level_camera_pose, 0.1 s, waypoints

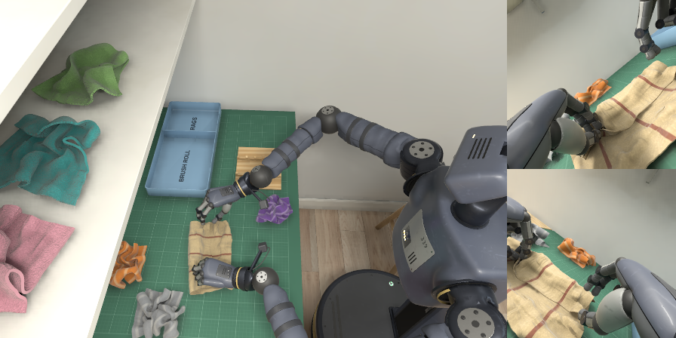R -144 1012 606, -45 85 -28, -82 -52 -24, 28, tips 15 25 125, 24 68 126, 6 68 125, -10 40 66, -22 39 59. L -154 1039 437, -56 82 14, 79 58 -20, 0, tips 16 -42 124, 24 -54 125, 6 -53 125, -10 -41 60, -21 -40 54. Base. Camera 1840, 0 78 63, 100 0 0
R464753402455585472418448476028t500500500i500500500m500500500r500500500l500500500 L462760359444582514579558480000t500500500i500500500m500500500r500500500l500500500 B500500500

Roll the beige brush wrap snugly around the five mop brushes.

R464751400460587471416453472035t500497500i500503500m500503500l501500499 L462760359445582514580557480001t500498499i499501500m500502499
